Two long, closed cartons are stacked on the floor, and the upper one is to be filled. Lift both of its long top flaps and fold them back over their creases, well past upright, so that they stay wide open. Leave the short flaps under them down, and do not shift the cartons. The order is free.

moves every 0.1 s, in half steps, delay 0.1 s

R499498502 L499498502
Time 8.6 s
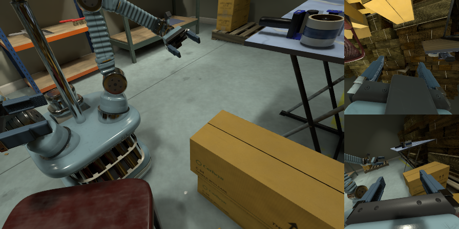C540 R428554332585507553553507415094e330525359 L511568447555516418581465547094e413521471

R510506507498500503500 L503504495504502498500
R530518516492502509500 L510516485509504494500
R555534526487504515500 L516534472514508490500
R573548535484504520500 L522548464516510487500
R584556540480504523500 L525558456520510485500
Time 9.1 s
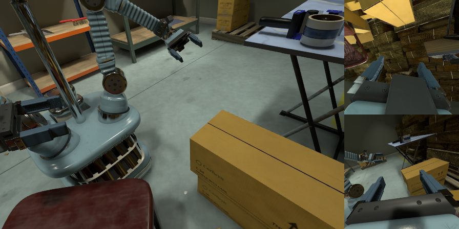C540 R436560335584517551551506414094e332525359 L514573443552519417581458541094e416521472

R586556544479506524500 L524560454523510484500
R584556543480506523500 L521560451524510482500
R584558543480506523484 L521562451524510482500
R584558540480506523500 L521562451523508484500
R586558541481506521472 L519562450523508484500
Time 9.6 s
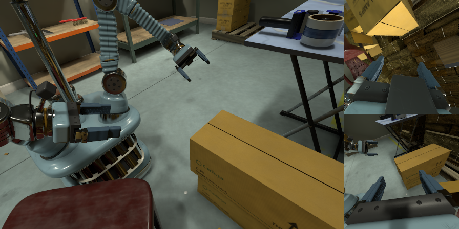C540 R458575346580542543547501412084e341525352 L520590430548528417576440524094e428522476

R584558540483506522500 L517560451524508482500
R583558542483506522486 L514558451524506482500
R583558542481506521500 L513556453524506482500
R583558542482506519485 L512552457524506482500
R584558540482506519500 L513550460524506482500
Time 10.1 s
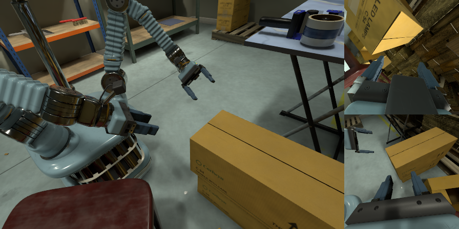C540 R480591356572562532544496410043e360527346 L524606418548538421567426505094e441525477

R584560540482506519483 L511546462524506482500
R582560539482506519500 L509540465524506482500
R582560539482506519479 L510536468524506482500
R581558538482506519500 L509532472524508482500
R579558537484506520500 L510530475524508482500
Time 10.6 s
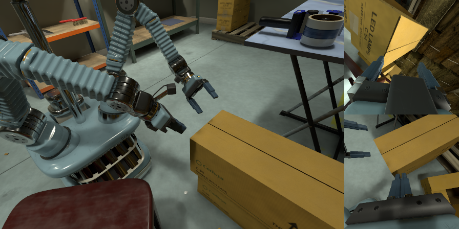C540 R501607366560578519541490409000e388532357 L528618409550546427554417485094e452528476

R579560537485504519500 L507524478524506482500
R582562536483504518500 L508522481525506485500
R575558532484504516500 L508518484523506484500
R566552528485504514500 L509514487519506486500
R549542517489504509500 L506508492515506489500
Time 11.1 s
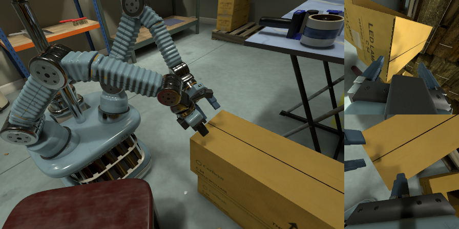C540 R521622375546588506540485410000e414548374 L530625404553553434540416465094e458531474

R532530510494504505500 L503504495510504492500
R517516504496502502500 L502500497508502496500
hold
hold
R498496499500500500500
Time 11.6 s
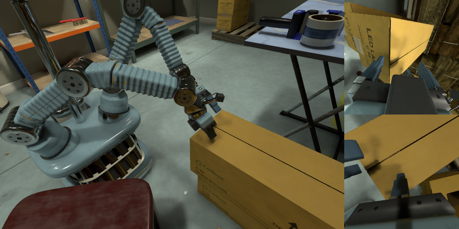C540 R528629377543590501539483410000e424559379 L531626403554555436535417458094e460531472

hold
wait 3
R498494499 L497494501
hold
hold
L498496499
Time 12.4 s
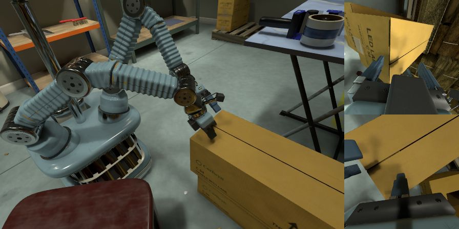C540 R528628376542591501539483410000e424559379 L531626403554555436536417458094e460531472

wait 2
R499500502
R499514502
R499530502
R499534502
R499522502
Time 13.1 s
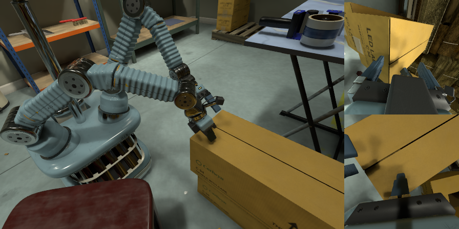C540 R528632377542591501540483410000e425560380 L531626403554555436536417458094e459531472

R499520502
hold
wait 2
R499522502 L501498498
R499520502 L504500498
L507500497
